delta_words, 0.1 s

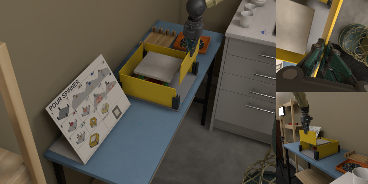R 247 934 1419, 0 100 1, 91 1 -41, 4. Base. Camera 1173, 0 64 77, 100 1 0

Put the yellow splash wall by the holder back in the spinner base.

R right 1 down 17 near 4 tipaway 0 close 4 B500500500
